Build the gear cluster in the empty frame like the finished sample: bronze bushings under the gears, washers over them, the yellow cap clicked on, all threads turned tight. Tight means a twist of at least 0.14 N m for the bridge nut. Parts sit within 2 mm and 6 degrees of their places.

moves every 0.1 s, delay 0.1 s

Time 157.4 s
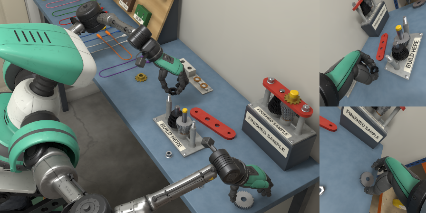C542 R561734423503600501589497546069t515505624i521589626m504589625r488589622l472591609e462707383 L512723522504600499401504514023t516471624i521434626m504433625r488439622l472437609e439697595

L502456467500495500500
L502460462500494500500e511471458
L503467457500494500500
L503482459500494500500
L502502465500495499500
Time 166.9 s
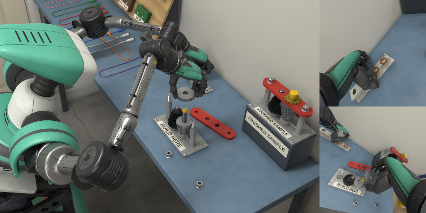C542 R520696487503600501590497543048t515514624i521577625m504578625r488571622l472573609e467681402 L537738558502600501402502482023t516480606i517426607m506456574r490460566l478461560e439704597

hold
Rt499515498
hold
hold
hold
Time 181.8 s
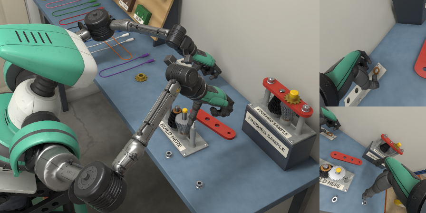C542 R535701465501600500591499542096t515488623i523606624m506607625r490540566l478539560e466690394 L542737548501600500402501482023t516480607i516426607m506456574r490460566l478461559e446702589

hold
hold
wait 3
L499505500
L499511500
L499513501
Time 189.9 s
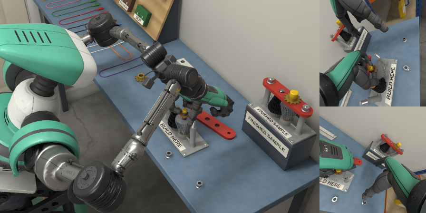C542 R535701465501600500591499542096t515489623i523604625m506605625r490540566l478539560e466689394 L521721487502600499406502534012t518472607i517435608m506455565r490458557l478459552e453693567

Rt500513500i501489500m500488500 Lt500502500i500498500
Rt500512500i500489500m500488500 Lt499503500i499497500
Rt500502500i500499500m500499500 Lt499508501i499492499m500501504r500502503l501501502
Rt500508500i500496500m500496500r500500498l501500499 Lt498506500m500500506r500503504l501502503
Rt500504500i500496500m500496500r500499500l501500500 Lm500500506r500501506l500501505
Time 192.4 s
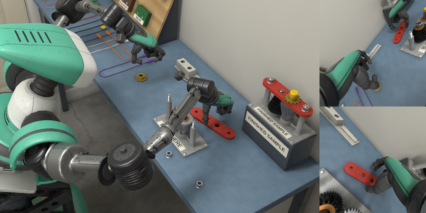C542 R546735501500600500571500570057t515510624i524583626m506583626r490540566l479539560e482694413 L490716550504600500401504486024t516480607i517426608m506456575r490459566l479461560e415696612

L486515529500493501500
L491513517
L496510508501498500500
hold
hold
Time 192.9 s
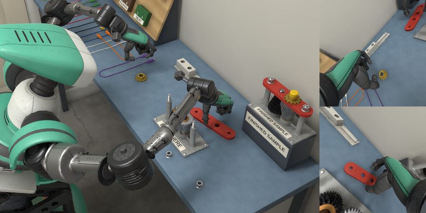C542 R546735501500600500572500570057t515510624i524583626m506583626r490540566l479539560e482694413 L484723563504600501403504476024t516480607i517426608m506456575r490459566l479461560e404703617

hold
R499507500
R498514500
R498516499
R499512499
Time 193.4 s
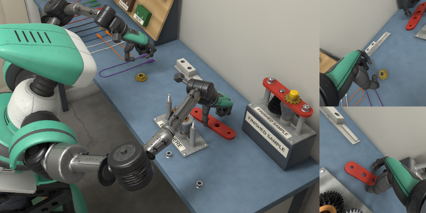C542 R546738501500600500572500570057t515510624i524583626m506583626r490540566l479539560e482695413 L484724563504600501403504476024t516480607i517426608m506456575r490459566l479461560e404703617

R499507499
hold
hold
R500500500t500506500i500495500m500494500
Rt500511500i500489500m500488500
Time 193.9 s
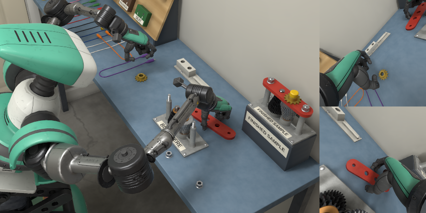C542 R546741501501600500571499570058t515510624i524583626m506583625r490540566l479539560e482696412 L484724563504600501403504476024t516480607i517426608m506456575r490459566l479461560e404703617

R500500501t500512500i500489500m500488500
Rt500503500i500498500m500499500
Rt501506499i500499499m500499499r500500498l500500498
R500501500t501513497i499496499m500497498r500500497l501500497
Rt501514497i499494499m500494498
Rt501515497i499491499m500491498r500500497l501501497
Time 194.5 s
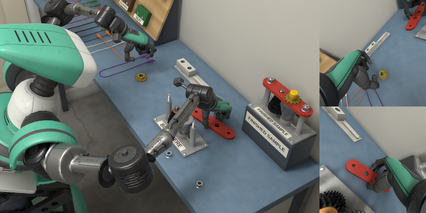C542 R546741501500600500572500570040t515520624i524575625m506575625r490540564l479539558e482696412 L484724563504600501403504476024t516480607i517426608m506456575r490459566l479461560e404703617

Rr500500497
R500501499l500500498
R500501499500500500500r500500497l500500498
hold
Rr500501497l500501498
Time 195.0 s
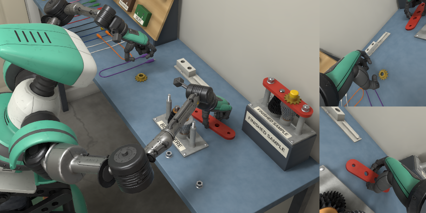C542 R546741501501600501571499570039t515520624i523574625m506574625r490540560l479540554e482696412 L484724563504600501403504476024t516480607i517426608m506456575r490459566l479461560e404703617

R500502500
hold
Rr500501498l500501498
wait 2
Rt500515497r499502499 Lt500500501i500499502
Lt501504508i500493510m499499511r499500503l500501501
Lt502515515i501481516m498491531r499499525l501503513
Lt500525515i502475513m498462546r496474551l499491537
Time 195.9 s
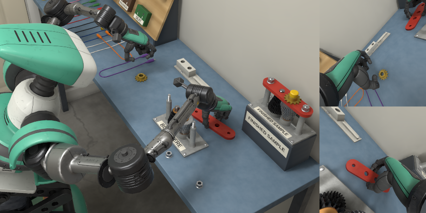C542 R546741501501600501571499570039t515520624i523574625m506574625r490543556l478542551e482696412 L484724563504600501403504476026t516481609i516424612m506457577r490460567l479461560e404703617

Lt499525508i504481506m498441537r497445550l495458546
Li504491501m500449517r498443528l492433526
Lt499507499i503495499m500475501r501463505l492446504
Lt499504499m500491499r501481498l498475494
Ll500493496
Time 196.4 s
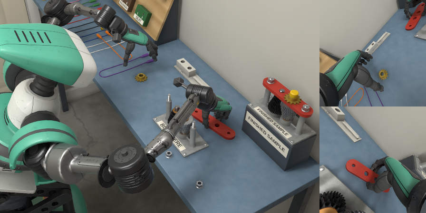C542 R546741501501600501572499570039t515520624i523574625m506574625r490543556l478542551e482696412 L484724563504600501403504476096t516510623i521397625m504397625r487403623l472403606e404703617

Li500499500
hold
Lr500499500
hold
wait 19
R499489499 L500509500t500495501i500503501m500501500r500501500l500502501
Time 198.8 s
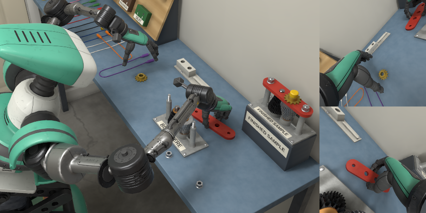C542 R546741501501600501572499570039t515520624i523574625m506574625r490543556l478542551e482696412 L484724563504600501403504476096t515513623i521394624m504394625r487393622l472399604e404703617

R497476498 L500518500t500488501i500511501m500507500r500507500l500507503
R492459498500502500500 L499523500t500484501i500515501m500512500r500512500l500511505
R486451497500505500500 L499521500t499486500i500512500m500512500r500511500l500512503
R480448495500506499500 L499517500t499487500i500511500m500512500r500511500l500513501
R476451493500507499500 L499512500t500487500i500512500m500512500r500512500l500511500
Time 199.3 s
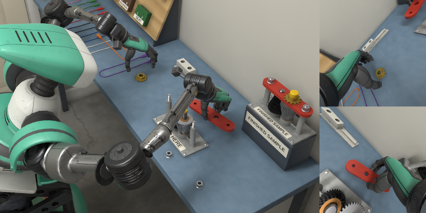C542 R543728500500600501574500568039t515520624i523574626m506574625r490543556l478542551e480691412 L484732563504600501403504476075t515497624i521409625m504405625r488404622l473411609e403706618

R473454492499508500500e487484494 L499506500t500487500i500512500m500512500r500512500l499510500
R471458492499509500500 Lt500489500i500512500m500512500r500512500l500504500
R470467492499509500500 L500500500t500492500i500505500m500512500r500512500l500504500
R472478492500509500500 Lt500498500i500505500m500505500r500505500
R480493494500506500500 Lt500498500m500505500r500505500l500501500
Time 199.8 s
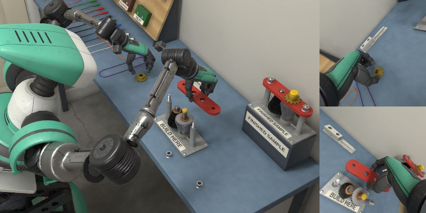C542 R529706496502600500583499556039t515520624i523574626m506574625r490543556l478542551e473682408 L484735563504600501403504476039t515479624i521426625m504424625r488423622l473425609e402708619

R490505497 Li500503500m500501500r500503500
R497508499499501501500 Lt500500501i500501500m500502500
Lt500498500i500502500
Lt500499500i500500499m500501500
Li500499500
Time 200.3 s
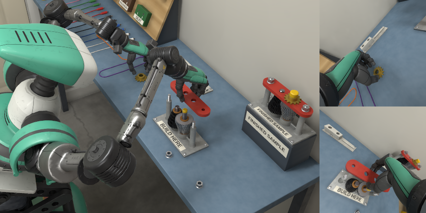C542 R524706495501600500586499551039t515520624i523574626m506574625r490543556l478542551e471681406 L484735563504600501403504476035t515478625i521429625m504428625r488428622l472426609e402708619

Li500499500
Lt500501500
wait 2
R499499499
R497500498
R495500497
R494500497501500500500
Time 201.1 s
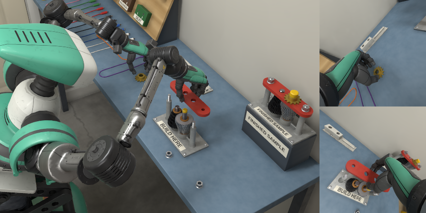C542 R524706494501600499586500551039t515520624i523574626m506574625r490543556l478542551e470682406 L484735563504600501403504476034t515478624i521429625m504429625r488428622l472426609e402708619

R494500497
R494501497
R495501497500501500500
R495501497
R494501497
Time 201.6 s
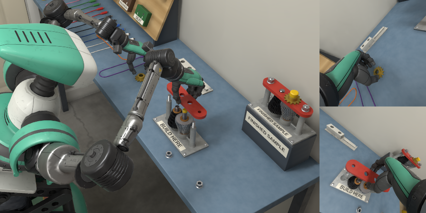C542 R521707493501600500586499551039t515520624i523574626m506574625r490543556l478542551e469682403 L484735563504600501403504476034t515478624i521429625m504429625r488428622l472426609e402708619

R494501497
R495502497
R495502497
R495503497501501500500
R496503498
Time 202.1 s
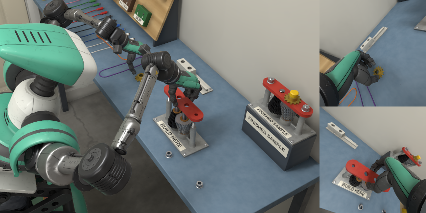C542 R519709492501600500586499551039t515520624i523574626m506574625r490543556l478542551e468683401 L484735563504600501403504476034t515478624i521429625m504429625r488428622l472426609e402708619

R498504499
R499504500
R499505500
R500505500
R500505499
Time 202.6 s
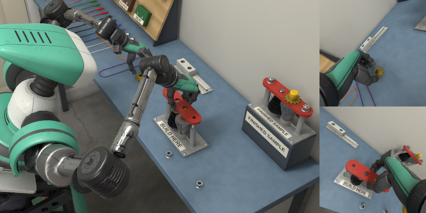C542 R517711491501600501587499550039t515520624i523574626m506574625r490543556l478542551e468684400 L484735563504600501403504476034t515478624i521429625m504429625r488428622l472426609e402708619

R500505499
R500505500
R500505500t502515497i500492498
R499505500
R499505500
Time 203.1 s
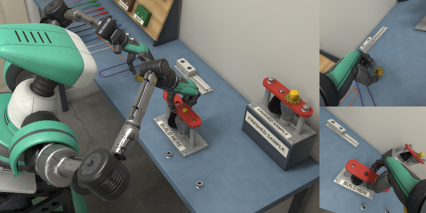C542 R518714491501600501587499550039t515520624i524574625m506574625r490543556l478542551e468685399 L484735563504600501403504476034t515478624i521429625m504429625r488428622l472426609e402708619

R500505500
R500505500
R500505500
R499505500
R499505500
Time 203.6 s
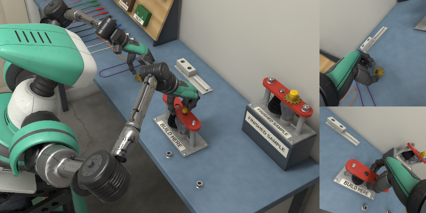C542 R518717491501600501587499550039t515520624i524574625m506574625r490543556l478542551e468686399 L484735563504600501403504476034t515478624i521429625m504429625r488428622l472426609e402708619

hold
hold
Ri499493499m499493498 L500501500
R500500500t501507499i500497499m500497499 L500508500e497499502
R500498500t500499500i501500500m501500500 L500516501
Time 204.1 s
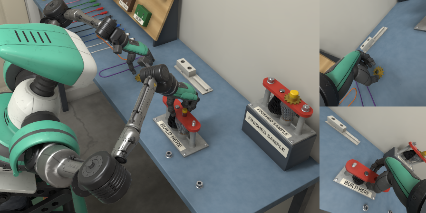C542 R518719491501600501587499550039t515520624i524574625m506574625r490543556l478542551e468686398 L484735563504600501403504476034t515478624i521429625m504429625r488428622l472426609e402708619

R500489500i500501500m500501500e501499502 L499517501
R500478500t500499500i500502500m500502500e501496504 L499514501
R500471500t500498500i499503500m500503500 L499508500
R499471500t500494500i500506500m500506500r500498504l500499504
R499482500l500499503
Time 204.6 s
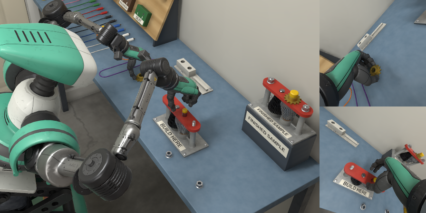C542 R518712491501600501587499550044t515518624i524576625m507577625r490543556l478542551e468685400 L484742563504600501403504476034t515478624i521429625m504429625r488428622l472426609e400709619

R500493500i500503500r500498507l501498506
Rr500500504l501499503
Rr500500504l500500503 Lt500499500
Rl500500502
Rr500500502 L500501500
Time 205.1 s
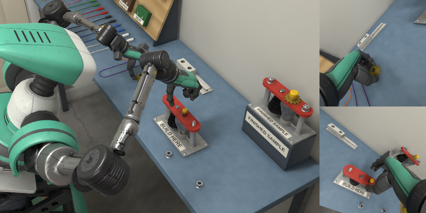C542 R518707491501600501587499550053t515513624i524581625m507581625r490541563l478540557e468683401 L484742563504600501403505476034t515478624i521429625m504429625r488428622l472426609e400709619

Rr500500502 L500499500
Rl501500501 Lt501499500m500500501
Rr500499501 L500499500
hold
Rl500500501
hold
Lt500497500i500502500m500504500r500503500l500502500
Lt500491500i500508500m500509500r500509500l500508500
Lt499495500i500511500m500506500r500508500l500510500
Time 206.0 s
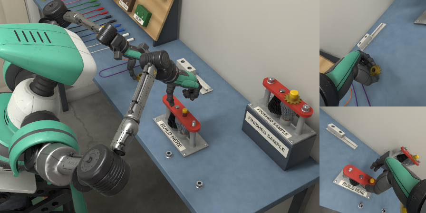C542 R518707491501600501587499550054t515512624i524581625m507581625r490540566l478539560e468683401 L484741563504600501403504476033t515477625i521429625m504429626r488428622l472426609e401709619

Lt500495500i500505500m500506500r500506500l500505500
Lt500496499i500500499m500502499r500505500l500505500
Lt501491498i500501499m500502499
Lt501486496i500503498m500503498
Li499505498
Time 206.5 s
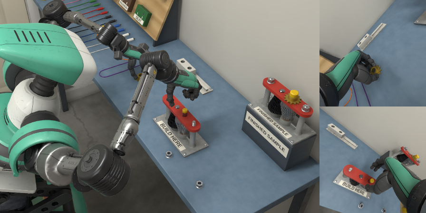C542 R518707491501600501587499550054t515512624i524581625m507581625r490540566l478539560e468683401 L484741563504600501403504476024t515473625i521434625m504434626r488439622l472437610e401709619

Li499506499m501506499r500501500
Lt501488497m501506498
hold
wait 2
Rt500497501i499504501m499495498
Rt500490501i497512501m498482489 L500500500
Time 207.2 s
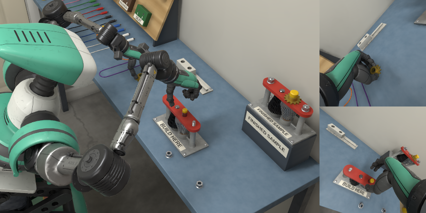C542 R518707491501600501587499550054t515512624i524581625m507581625r490540566l478539560e468683401 L484741563504600501403504476023t515472625i521435625m504434626r488441622l472438609e401709619

Rt500482500i495517500m499469472
Rt500480498i494517498m500469461
Rt500485498i494513498m502482463
hold
hold
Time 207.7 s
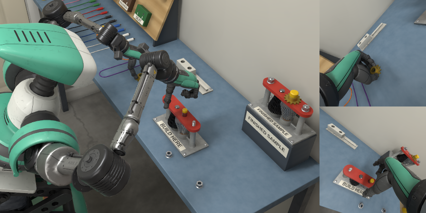C542 R518707491501600501587499550068t515490624i517603624m506544584r490540566l478539560e468683401 L484741563504600501403504476023t515472625i521435625m504434626r488441622l472438609e401709619

Rm500500497
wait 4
Lt502487497
hold
hold
hold
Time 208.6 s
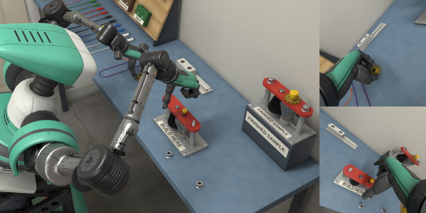C542 R518707491501600501587499550072t515488623i515606624m506543574r490540566l478539560e468683401 L484741563504600501403504476023t515472625i521435625m504434626r488441622l472438609e401709619

hold
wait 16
R503501486t500510502i500489502 L501487497500501500500
R507502471t500516502i500483502 L504473492500502500500
R510505456500499499500t500515501i500484501 L509461480500504500500t502488497i500506498r500501500l500501500
R511509449t500511500i500488500 L513459469500507500500t501489497m500505499
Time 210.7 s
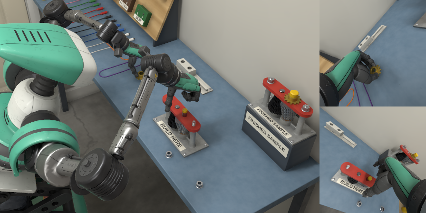C542 R519708486501600501587499550058t515496625i515595625m506543574r490540566l478539560e466686397 L484737562504600501403504477021t516471625i521435625m504435625r488441622l472438609e403707618

R512513446501499499500t500509500i500489500 L517461460500509500500t501488497i500507498
R512516446t500512500i500488500 L519466457500509500500t500488497e537474477
R512518447500499499500t500511500i500488500 L521470455500509500500
R511522448500498499500t500509500i500495500 L521472454500510499500
R511525451t500509500i500495500 L521474453500511499500
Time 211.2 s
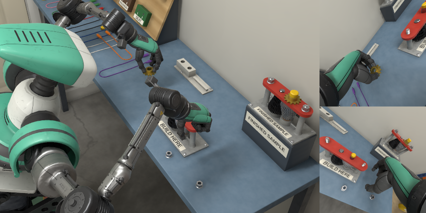C542 R525714459503600502586496551030t515515625i515575626m506543574r490540566l478539560e457701382 L493718543503600501401503490020t517471625i522435625m504435626r488442622l472439609e420695608

R510530454500499500500t500501499i500495499l501500499 L521475452499511499500e531483467
R508532463500499499500t500500499i500498500l501500500 L521477452499510500500e529483464
R505532472t500500499 L522478452499510500500e527485462
R503525485t500507499i500495499m500500499r500500499l500500499 L522479451500511499500
R501519493500500500500t500501501i500499500m500501500r500500501l500499500 L522481451500511499500
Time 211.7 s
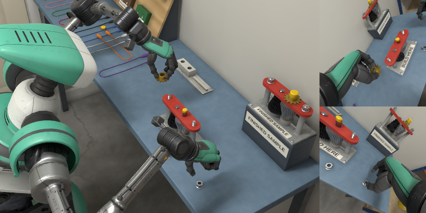C542 R530728440504600503585495553022t515520624i516571625m506543574r490540566l479539559e448717375 L503707521503600500400503507020t517471625i522435625m504435626r488442622l472439609e437687591

R500510499t500500501i500498500r500500501 L522482450499511499500
Rt500505499i500493499m500500499r500500499l500500499 L522484451499511499500
Rt500501500i499501500m500500501r500501500l500501500 L520488455500510499500e514494456
L518492462500508499500t499489497i499506499m500506498
Rr500500501 L513497473499506499500
